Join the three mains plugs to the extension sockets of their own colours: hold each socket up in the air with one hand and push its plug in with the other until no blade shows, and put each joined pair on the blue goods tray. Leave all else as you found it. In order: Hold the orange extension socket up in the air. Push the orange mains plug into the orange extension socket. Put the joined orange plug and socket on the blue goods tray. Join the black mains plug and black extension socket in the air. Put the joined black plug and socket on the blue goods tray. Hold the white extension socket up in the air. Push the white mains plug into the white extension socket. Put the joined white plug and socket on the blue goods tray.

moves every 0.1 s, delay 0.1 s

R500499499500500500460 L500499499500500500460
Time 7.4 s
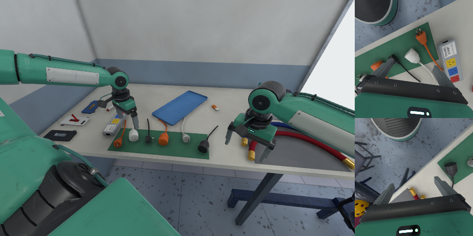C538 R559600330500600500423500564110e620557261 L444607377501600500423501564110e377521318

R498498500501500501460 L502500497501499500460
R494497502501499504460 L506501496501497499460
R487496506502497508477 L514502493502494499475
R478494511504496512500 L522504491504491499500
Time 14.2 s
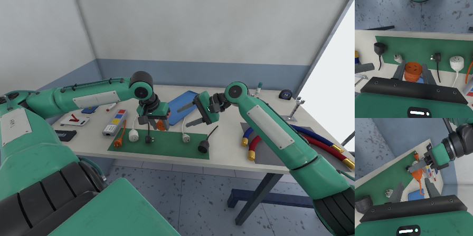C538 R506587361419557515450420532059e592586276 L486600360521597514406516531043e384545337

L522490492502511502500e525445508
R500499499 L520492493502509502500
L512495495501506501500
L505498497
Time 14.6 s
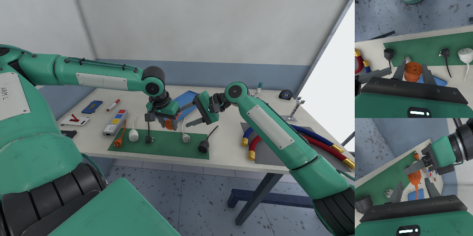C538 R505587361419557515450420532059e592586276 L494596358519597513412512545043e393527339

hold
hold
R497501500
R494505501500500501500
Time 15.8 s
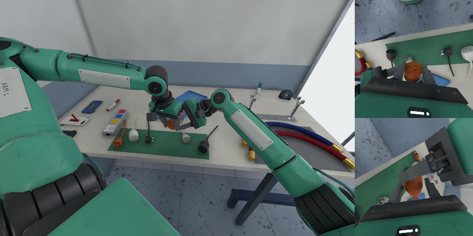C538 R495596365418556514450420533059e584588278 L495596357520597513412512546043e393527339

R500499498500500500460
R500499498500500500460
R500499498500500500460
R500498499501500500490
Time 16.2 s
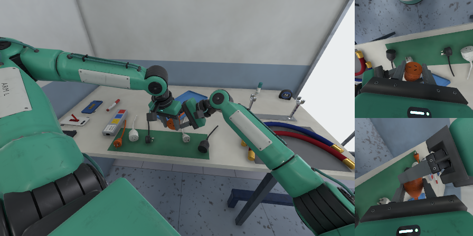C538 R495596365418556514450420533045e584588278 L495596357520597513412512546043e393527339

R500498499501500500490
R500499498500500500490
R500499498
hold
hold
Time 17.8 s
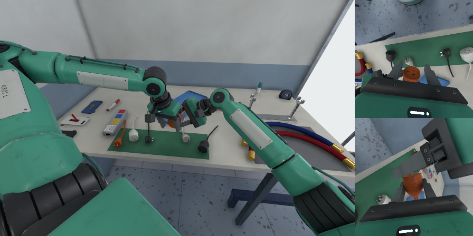C538 R496595367420557519450419531045e585587278 L492597356520597512412512545059e390530338

R506492501513511496500 L470508499497494502500
R505492499514511495500 L466509502496493503500
R504492498512509496500 L469509504496494503500e488596494
R505494498511508497500 L470510504496494503500e496588490
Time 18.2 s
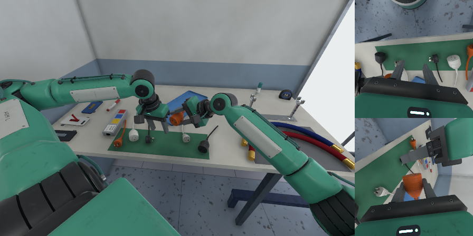C538 R499592368428556541449417523045e593587275 L480601357516598509408512537050e381564335

R506493498512509497500 L465511505496492504500e498566483
R506491497514511496500 L461511506496491505500e493544478
R505490497514512495500 L458512506495491505500e488524475
R506490497514512495500 L456512507495491505500e483510473
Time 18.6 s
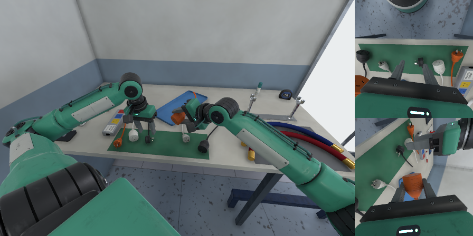C538 R501589368440550562447417515045e599586272 L463606360511599503403510524050e378587326

R506490497515511495500 L456512508495491505500e482500474
R507490497515512495500 L457512508495491505500e482493476
R507489497515512495500 L458512508495491504500e484493477
R506489497515512495500 L458511507495491504500e486492479
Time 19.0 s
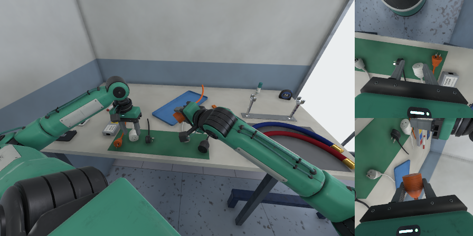C538 R504585367455539581443418507045e600590270 L445612364505600496401506511050e371587315

R506489497515512495500 L460510507495492504500e489494482
R506489496515512495500 L464509506496493504500
R507488496515512495500 L472507505497494504500
R508488496515513495500 L482504502498496503500
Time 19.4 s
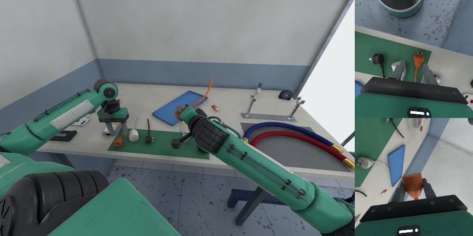C538 R507581366473522594437422500045e596599269 L430616367501599490400501500050e368587308

R508488495516513495500e487516499 L491501500
R506488494516512495500 L497500499
R507488495515512495500
R507488495515512495500
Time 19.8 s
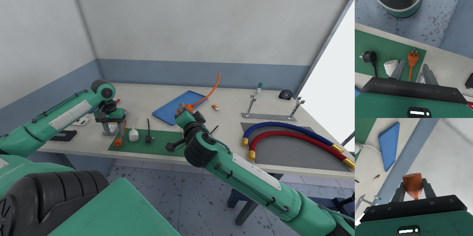C538 R510576364491502600431428495045e591606268 L428617367500599489400500498050e368587307

R507488494515512495500e488510500
R506488493515512495500e489506501
R505490494512510496500
R504493495509507497500
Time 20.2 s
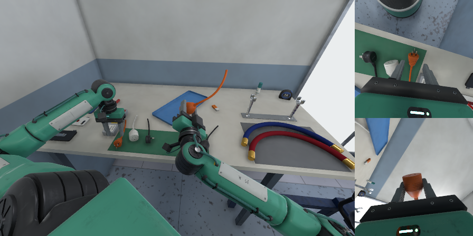C538 R512572362507482598425434493045e587609268 L428617367500599489400500498050e368587307

R503496497505504499500
hold
R500498499
hold
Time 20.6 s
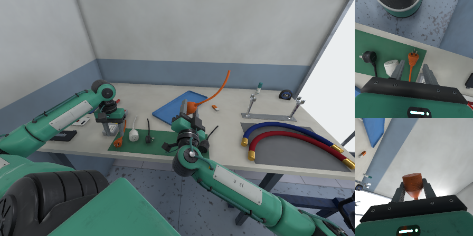C538 R513571362511477597424435493045e586610268 L428617367500599489400500498050e368587307

hold
L500502499
L501506498500499500500
L501513497
L501520497500499499500
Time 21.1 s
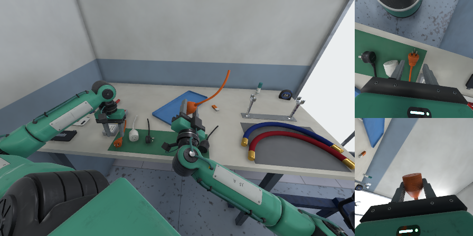C538 R513571362511478597424435493045e586610268 L428619367500599489400500498050e367588306

L501523497
L501521497
L501516496e499500497
L501510497e498498498
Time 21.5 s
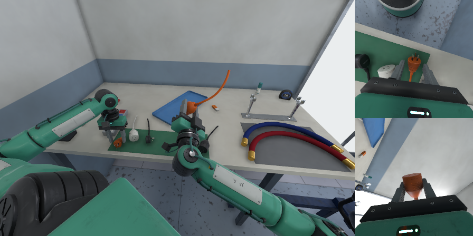C538 R513571362511478597424435493045e586610268 L428629366501599489400500497050e367589304

L500505498
hold
hold
L500498499500500500460
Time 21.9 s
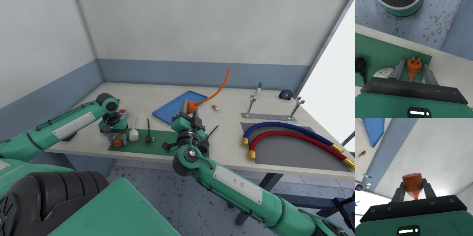C538 R513571362510478597424435493045e586610268 L428631366501599489400500497050e367589303

L500498499500500500460
L501498499500500500460
hold
L500499499
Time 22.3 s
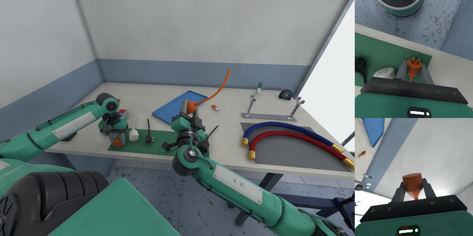C538 R513571362510478597424435493045e586610268 L429631366501599489400501497034e367589304

hold
hold
R500496504498499501500 L500495498
R500492512495497502500 L500491498
R500486523490495505500e497481512 L500484499
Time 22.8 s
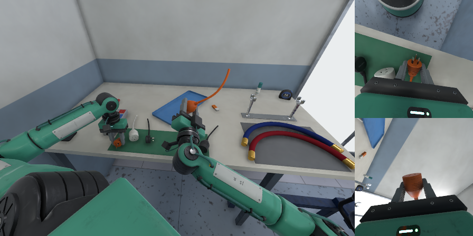C538 R513570365509481598425434494045e585608269 L428629365501599489400501497034e367589304

R501482531486494507500e495474516 L501478500
R500480534484493508500e493470518 L503473500500499500500
R500480535484492508500e493468518 L506471500499498500500
R499479534484492509500e491465518 L512472501497496499500
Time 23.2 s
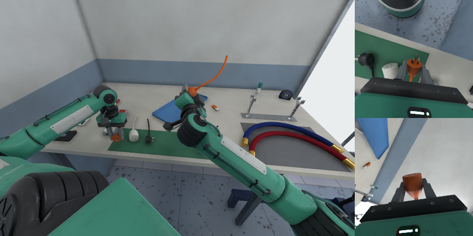C538 R513562379500503600434425503045e583596276 L430619366501599488400501495034e368587307

R499479534483492509500e490460518 L519476503494494498500
R497479535483492508500e494447517 L525480504493492498500
R496479535484492508500e494438516 L528483505492490497500
R495479534486493506500e489435514 L530484505492490497500
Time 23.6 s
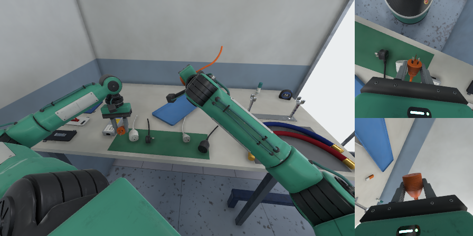C538 R512554395487527596443420515045e580576283 L439611368506597479401503484034e371580318

R492481529490494504500e485442510 L531484505492490496500
R491487516498496499500e488466505 L531484505492490496500
R490495501506498493500e495491501 L530484505492489497500
R491503489512500490500e504510498 L531483506492489497500
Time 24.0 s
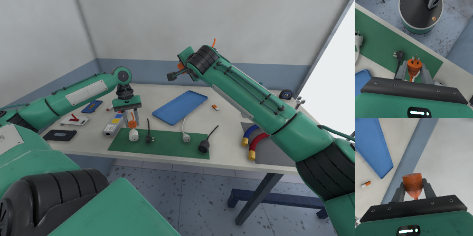C538 R508549403482531593440421515045e577560285 L453604371515594468405504469034e376569328

R492508482515501490500e508520497 L531484506492490496500
R493510478517502490500e510522496 L531484506492490496500
R492510477517502490500e507524496 L531484506492490497500
R492510476517502490500e506526495 L531484506492490497500
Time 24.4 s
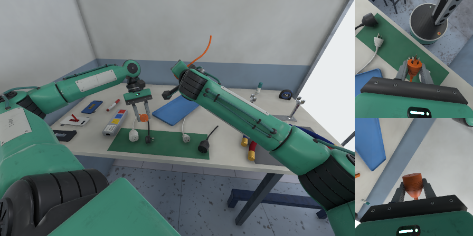C538 R504553395488511599429429499045e581569283 L466598374524588459411504455034e382558336

R492510475517502490500 L531483506492490497500
R493510474517502491500 L531483506492489497500
R493510474518501491500 L530483505492490497500
R493510473518501491500e503526493 L528483503493491497500
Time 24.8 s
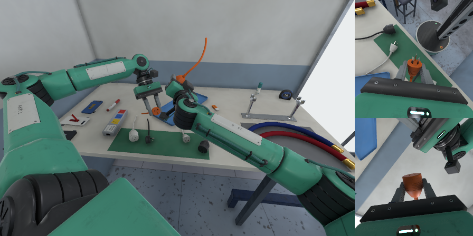C538 R501559385490488599420442485045e583582280 L479591377535581453419501442034e390548343

R493511473518502492500e500529492 L526483501495492497500
R493510473518502492500e499530491 L520483497497495498500
R493510473517502492500e499524492 L514485494498497499500
R494507479513501493500 L509489493
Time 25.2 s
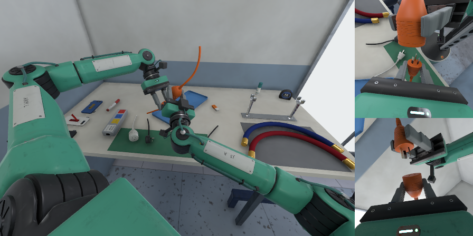C538 R498564374489464593413458474045e584593277 L488585377541577451424499435034e394544345

R496505486509501496500 L505492495
R499502492505500498500 L502496497500500499500
hold
hold
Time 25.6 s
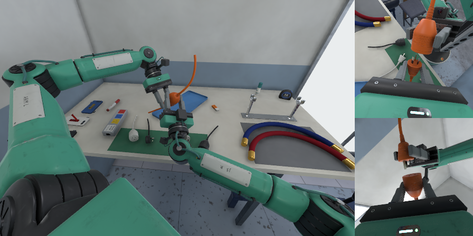C538 R497565370488457589411464471045e584595276 L490583376542577451424500435034e394544345

hold
L499496494500499500500
L499494491
L500493492501499500500
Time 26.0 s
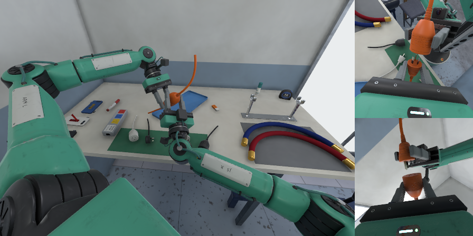C538 R497565370488457590411464471045e584595276 L489582375542577451425500434034e393544344

L501494494
hold
R500499499
hold
hold
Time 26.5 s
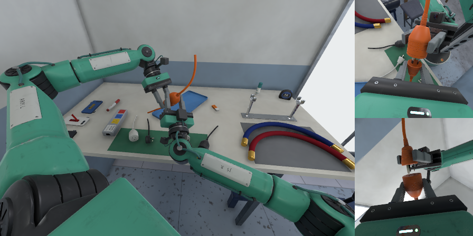C538 R497565370488457590411464471045e584595276 L490581373542577452425500434034e392545344

L501497498
L502496498
L503496497
L503496496
L502495496
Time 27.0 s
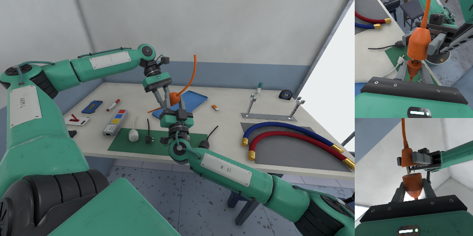C538 R497565370488457590411464471045e584595276 L490580373542577452425500434034e393544344

L502494496
hold
hold
L501498498
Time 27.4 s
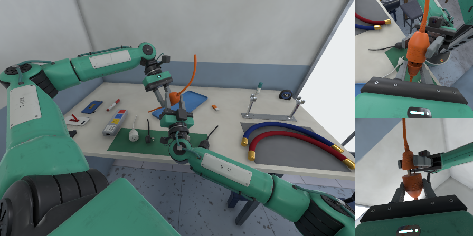C538 R497565370488457590411464471045e584595276 L491579372542577452425500434034e393544344

L501498498499499500500
hold
hold
L503495496
L505491493
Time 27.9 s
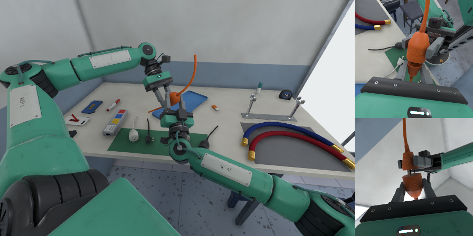C538 R497565370488457590411464471045e584595276 L491579372542577452425499433034e393543344

L507488491
L507488491
L507488491
R497502501499500500500 L507488491
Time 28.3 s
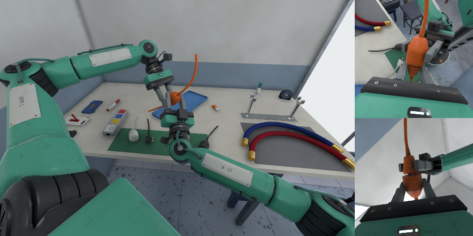C538 R498564370489456589411464471045e585595276 L493576370541577452425499433034e393542345

L507489491
L506491492
R496505502
hold
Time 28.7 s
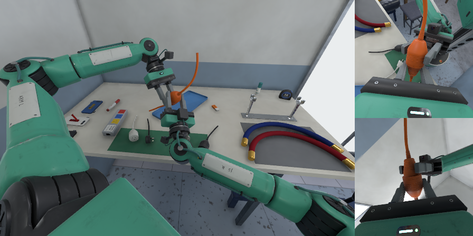C538 R498564369489456589411464471045e585595275 L493575369541578452425499433034e394541345

L503496496
L500500499
L498503502
L496505503
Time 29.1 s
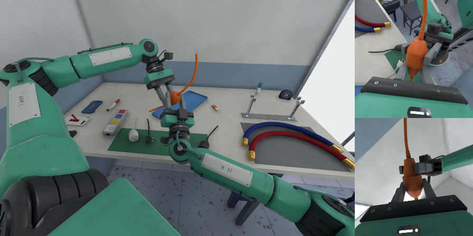C538 R497565370489457589411464472045e584595276 L493576370542577452425499434034e393542345

L497503502
hold
L500499499501500500500
L501497499
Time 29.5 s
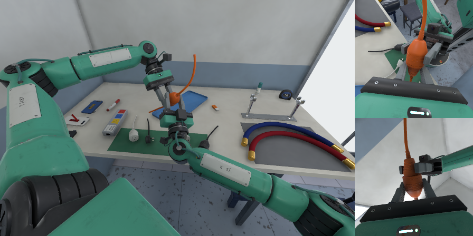C538 R497566370488457590411464472045e584595276 L492577370542576451425499434034e393543344

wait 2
L500499499
hold
R500499498500500500514
hold
